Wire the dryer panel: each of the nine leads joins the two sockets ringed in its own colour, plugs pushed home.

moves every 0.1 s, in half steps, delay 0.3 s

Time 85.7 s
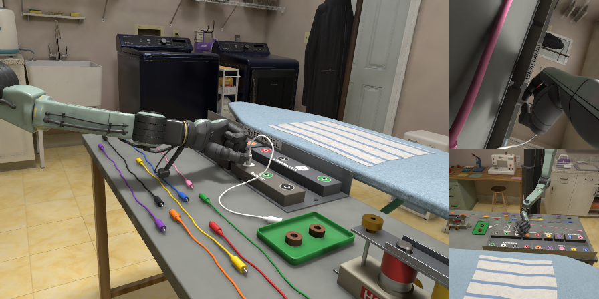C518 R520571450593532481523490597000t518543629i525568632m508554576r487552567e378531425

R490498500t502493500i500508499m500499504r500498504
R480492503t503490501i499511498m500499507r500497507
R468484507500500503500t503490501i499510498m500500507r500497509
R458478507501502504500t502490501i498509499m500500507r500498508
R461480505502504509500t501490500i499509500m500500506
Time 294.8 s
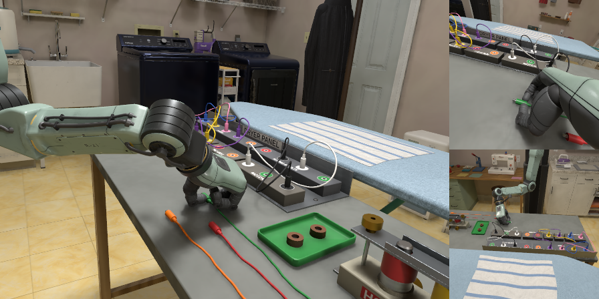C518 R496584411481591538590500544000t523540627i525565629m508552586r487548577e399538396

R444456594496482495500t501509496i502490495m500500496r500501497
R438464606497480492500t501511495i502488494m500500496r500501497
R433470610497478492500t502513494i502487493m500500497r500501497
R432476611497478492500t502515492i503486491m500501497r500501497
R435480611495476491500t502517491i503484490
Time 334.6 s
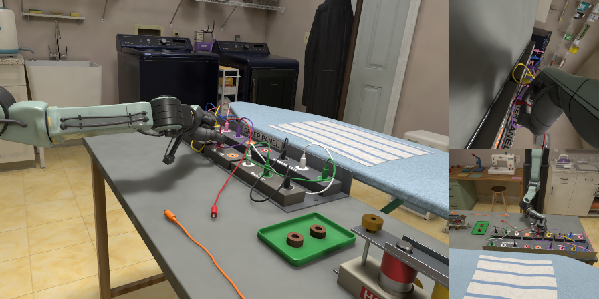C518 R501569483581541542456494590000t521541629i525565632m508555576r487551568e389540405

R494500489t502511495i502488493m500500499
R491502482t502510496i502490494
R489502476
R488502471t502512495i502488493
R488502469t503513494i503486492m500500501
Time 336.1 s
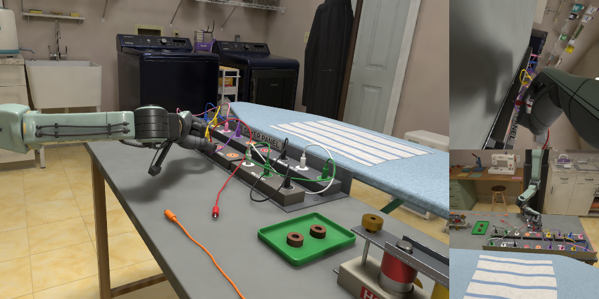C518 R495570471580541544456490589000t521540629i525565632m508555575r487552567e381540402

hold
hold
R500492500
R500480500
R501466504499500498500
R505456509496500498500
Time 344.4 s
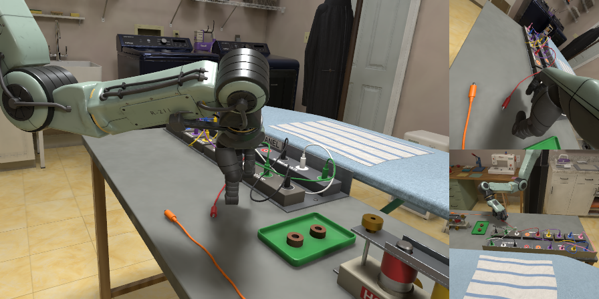C518 R507572398508600500499500600029t522523629i522590630m508552590r487549580e426529390

hold
hold
R491508502t500502500i500496500
R480518503500502500500t500504500i500495500
R471532502i500495500
R468540502500502500500t500503500i500495500
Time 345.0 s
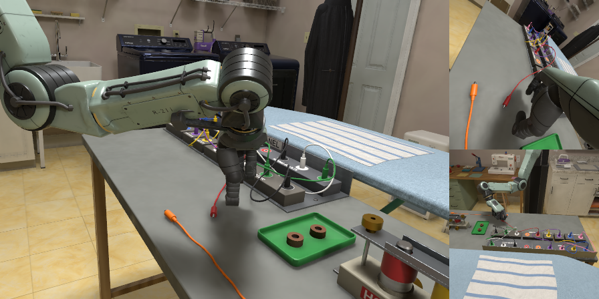C518 R507572397507600499500501600029t522523629i522590630m508552590r487549580e427528389

R477534500t500504500i500495500
R490522500i500495500
R498512501t500503499i500495500
R498504501t500503499i500495500
Rt500503500
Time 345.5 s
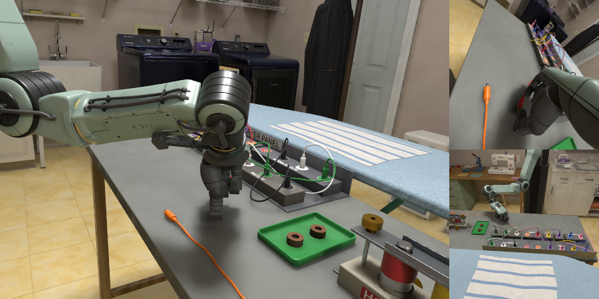C518 R501581398507600499502501600019t522529629i523582630m508552590r487549580e419532391

Rt500503500i500495500
Rt500503500i500495500
Rt500504500
Rt500499500i500500501
Rt500502499i500498499m500500499r500500499
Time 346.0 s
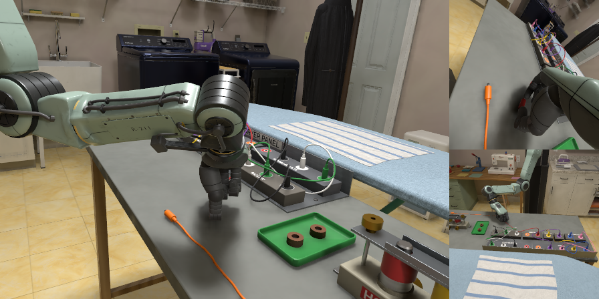C518 R500581398507600499501501600011t522533629i524575630m508552590r487549580e419532391

Rt501504498i501496498m500500496r500500496
Rt501506498i501494498
R500500500m500500496r500500496
R506494501500494500500i501494497m500500496r500500497
R516486498500486500500m500500496r500500497
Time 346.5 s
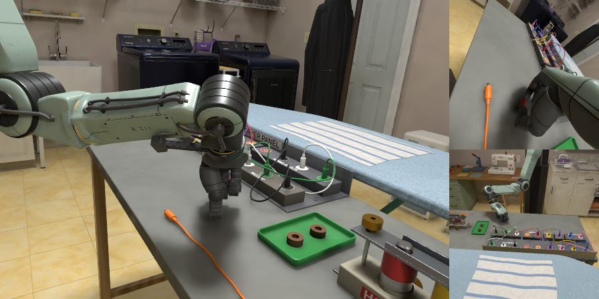C518 R501581398507600499501501600010t522535629i524574630m508552586r487549576e419532391

R534484491500468500500t500505497m500500496r500501497
R549486488500454500500
R551496488500452500500m500500496r500501497
R544504489500458500500
R534508491500464500500m500500497r500501497
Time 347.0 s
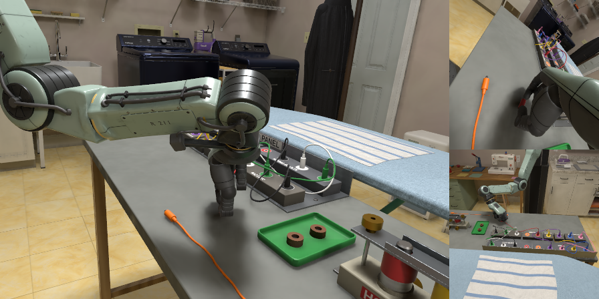C518 R506579397507600501484501599009t523535629i524574630m508552581r487549572e426528389

R524510494500476500500m500501498
R513512497500486500500
R506508498m500502499r500501499
hold
hold
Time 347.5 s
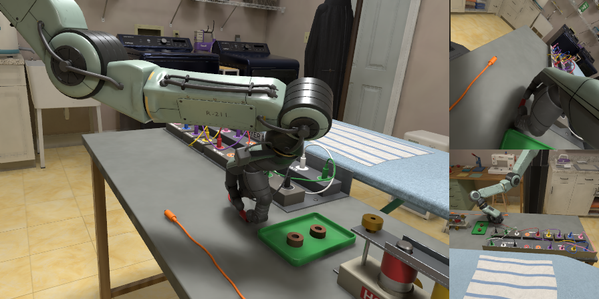C518 R515581394506600504453499588010t523535629i524574630m508553577r487551568e447513387

hold
hold
Rt500504498i501494498
Rt500502499i500498499
Rt500499500i500501500
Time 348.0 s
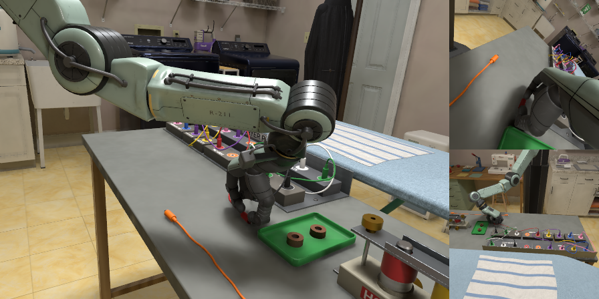C518 R516581394506600504451500587010t523535629i524575630m508555576r487552568e449512386

hold
Ri500501500
Rt500498500i500502500
Rt500497500i499503500
Rt500494500i499509500m500499503r500499502
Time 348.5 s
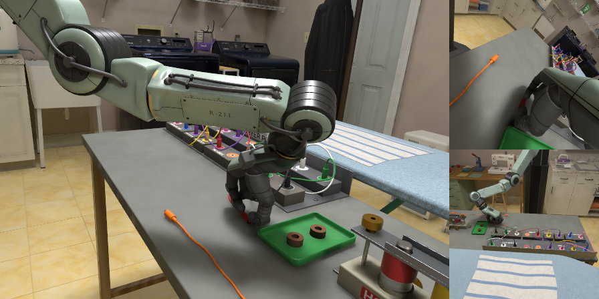C518 R516581394506600504451500587011t523535629i524575630m508555576r487552568e449512386

Rt499492500i498513500m500498507r500498506
Rt500492500i499510500m500498509r500499506
Rt499494500i499504500m500499509r500499507
Rm500500506r500499506
Rt500499500i500499500m500500504r500498505
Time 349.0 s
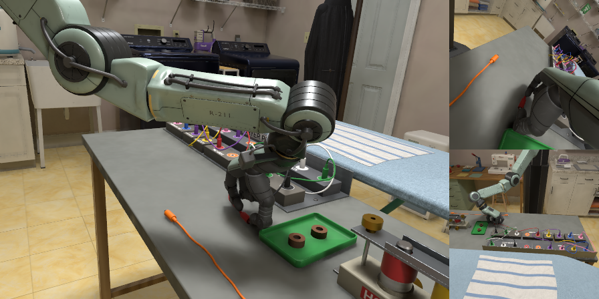C518 R516581394506600504451500587024t522527629i522586630m508553581r487550571e449512386

R500498500r500499503
R500496500t500501500
R500490500500504500500
R498484501500512500500t500502500
R498478501498526501500
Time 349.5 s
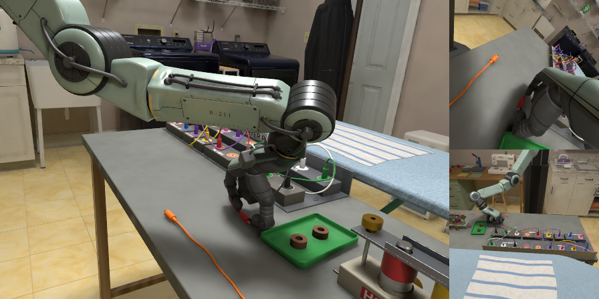C518 R516581394506600504451500587028t522523629i522588630m508552589r487548579e449512386

R498472501498540501500
R497476500498558501500
R496486501500572503500
R496492501500580503500
R496496501500584503500
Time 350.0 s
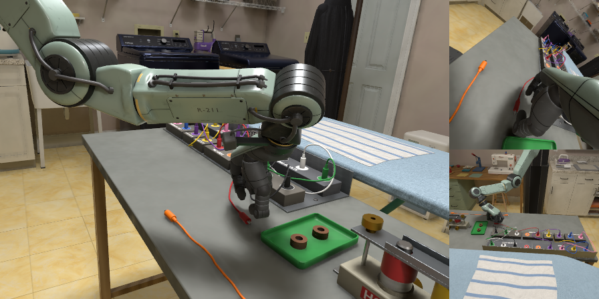C518 R516575394506600501474501597026t522525629i522588630m508552589r487548579e443517386

R494500502501584504500
R494502502502582506500
R496502501502580503500
R496504501502578503500
R493504501502574503500
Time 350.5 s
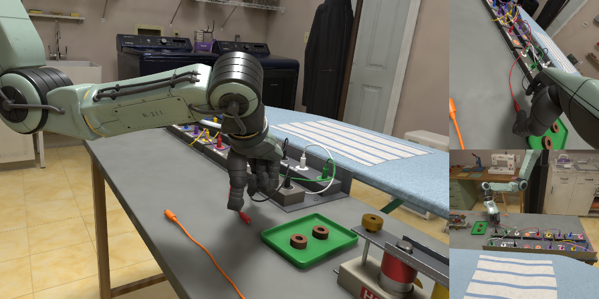C518 R514574394501600497549502587026t522525629i522588630m508552589r487548579e424530389

R494502502504570502500
R494502502504568502500
R493502501504566502500
R494502502504566502500
R494502502506564501500
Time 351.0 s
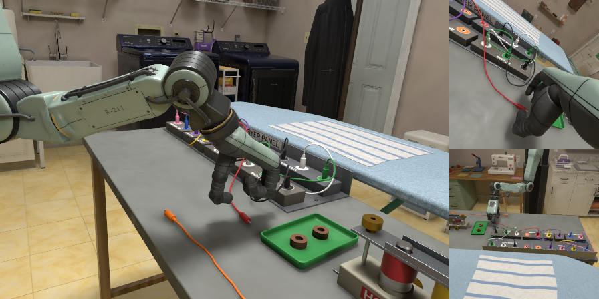C518 R513574395497600502594502533026t522525629i522588630m508552589r487548579e407536396

R494504502506564501500
R494502502504564499500
R492502503506562498500
R492502503506562498500
R494504502508564497500
